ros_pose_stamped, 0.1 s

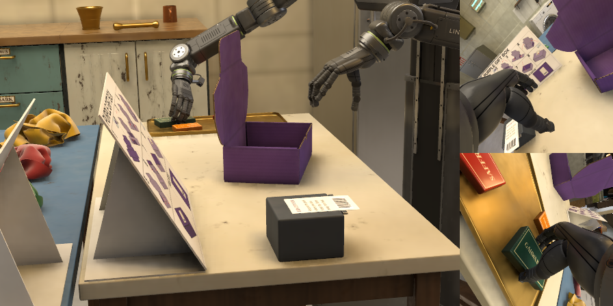R 425 -524 18, 43 -5 -90, 12 99 0, 51, tips 13 2 105, 17 65 105, 3 66 105, -10 63 102, -23 63 91. L 483 281 201, 15 -7 -99, -89 42 -17, 70, tips 12 2 104, 17 -81 105, 3 -81 106, -10 -81 102, -23 -81 89. Base. Camera 1402 1439 497, -49 -83 -26, -86 51 -3
right_pose: {position: {x: 0.4247, y: -0.5242, z: 0.0182}, orientation: {x: 0.059, y: 0.973, z: -0.013, w: 0.223}}
right_gripper: {position: 0.0510}
right_thumb: {thumb_x: 0.0130, thumb_y: 0.0016, thumb_z: 0.1053}
right_index: {index_x: 0.0175, index_y: 0.0646, index_z: 0.1050}
right_middle: {middle_x: 0.0030, middle_y: 0.0657, middle_z: 0.1046}
right_ring: {ring_x: -0.0103, ring_y: 0.0630, ring_z: 0.1021}
right_little: {little_x: -0.0229, little_y: 0.0633, little_z: 0.0915}
left_pose: {position: {x: 0.4830, y: 0.2807, z: 0.2010}, orientation: {x: -0.534, y: 0.841, z: -0.071, w: 0.045}}
left_gripper: {position: 0.0698}
left_thumb: {thumb_x: 0.0123, thumb_y: 0.0017, thumb_z: 0.1045}
left_index: {index_x: 0.0172, index_y: -0.0806, index_z: 0.1054}
left_middle: {middle_x: 0.0033, middle_y: -0.0808, middle_z: 0.1056}
left_ring: {ring_x: -0.0103, ring_y: -0.0808, ring_z: 0.1021}
left_little: {little_x: -0.0232, little_y: -0.0812, little_z: 0.0893}
base: {forward: 0.0000, left: 0.0000, turn_left: 0.000}

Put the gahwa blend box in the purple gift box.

right_pose: {position: {x: 0.4247, y: -0.5242, z: 0.0173}, orientation: {x: 0.059, y: 0.973, z: -0.013, w: 0.222}}
right_gripper: {position: 0.0362}
right_thumb: {thumb_x: 0.0138, thumb_y: 0.0194, thumb_z: 0.1053}
right_index: {index_x: 0.0172, index_y: 0.0503, index_z: 0.1022}
right_middle: {middle_x: 0.0031, middle_y: 0.0627, middle_z: 0.1039}
right_ring: {ring_x: -0.0099, ring_y: 0.0614, ring_z: 0.1020}
right_little: {little_x: -0.0229, little_y: 0.0634, little_z: 0.0915}
left_pose: {position: {x: 0.4830, y: 0.2807, z: 0.2008}, orientation: {x: -0.534, y: 0.841, z: -0.072, w: 0.045}}
left_thumb: {thumb_x: 0.0124, thumb_y: 0.0016, thumb_z: 0.1045}
left_index: {index_x: 0.0172, index_y: -0.0808, index_z: 0.1053}
left_middle: {middle_x: 0.0033, middle_y: -0.0810, middle_z: 0.1056}
left_ring: {ring_x: -0.0103, ring_y: -0.0806, ring_z: 0.1019}
left_little: {little_x: -0.0231, little_y: -0.0806, little_z: 0.0898}
base: {forward: 0.0001, left: -0.0001, turn_left: 0.000}
